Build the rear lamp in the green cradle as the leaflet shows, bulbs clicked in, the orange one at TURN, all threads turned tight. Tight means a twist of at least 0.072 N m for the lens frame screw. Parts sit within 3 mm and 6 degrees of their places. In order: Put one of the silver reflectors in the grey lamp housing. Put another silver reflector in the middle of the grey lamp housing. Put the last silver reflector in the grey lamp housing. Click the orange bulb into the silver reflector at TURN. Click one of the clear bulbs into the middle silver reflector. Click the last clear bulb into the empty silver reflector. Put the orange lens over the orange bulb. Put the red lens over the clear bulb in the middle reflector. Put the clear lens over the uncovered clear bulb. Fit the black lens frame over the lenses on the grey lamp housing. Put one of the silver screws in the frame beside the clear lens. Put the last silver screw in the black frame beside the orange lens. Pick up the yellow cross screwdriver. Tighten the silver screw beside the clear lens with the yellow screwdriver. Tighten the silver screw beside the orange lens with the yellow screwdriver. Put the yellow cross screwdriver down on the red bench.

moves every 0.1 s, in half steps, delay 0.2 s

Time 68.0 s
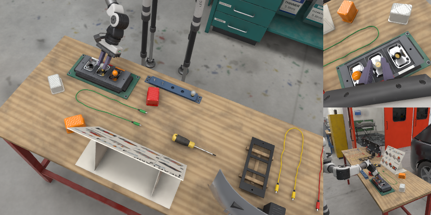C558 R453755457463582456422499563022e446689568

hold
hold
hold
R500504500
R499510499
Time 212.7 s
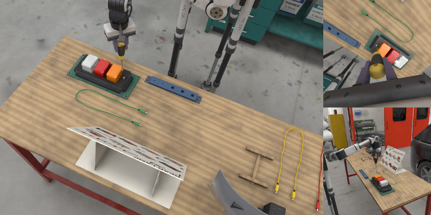C558 R479711447499600501413500452031e501675532

R499500499501396499500
R499498501500396500500
R500500500500396500500e500502503
R500500500501398499500e504490504
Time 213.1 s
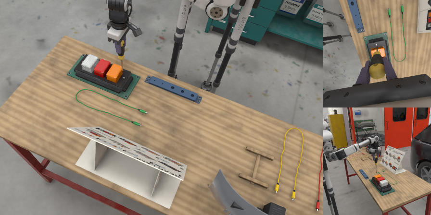C558 R479711447499600500472500404031e501674532

R500498500501398499500
R500500500500396500500e497510500
R500500500499396499500e503494503
R500498500500404500500
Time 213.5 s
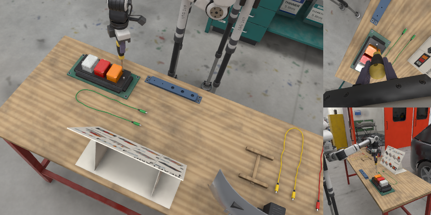C558 R479711447499600500555500417031e501676532

R500498500500440500500
hold
hold
R500500500500500500500
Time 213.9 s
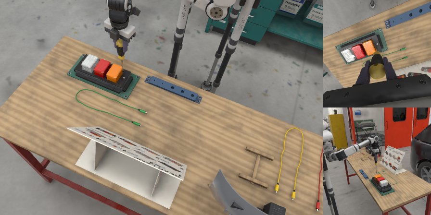C558 R479711447500600499586500450031e501676532

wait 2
R501508501
R503518500
R503528500500498500500
R503532503
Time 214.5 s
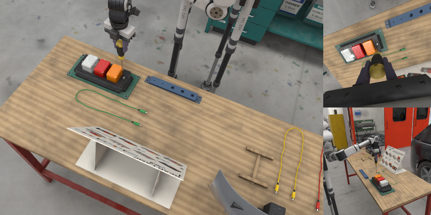C558 R479711447500600499587500450031e501677532

R503530503
R501526501
R500520500
R500516500
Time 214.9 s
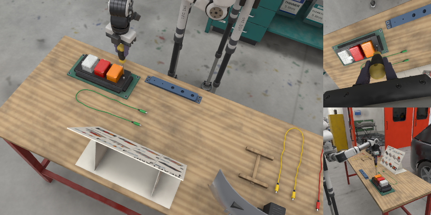C558 R479718448500600499587500451031e500680534

R501512501
R500508500
R500508500
hold
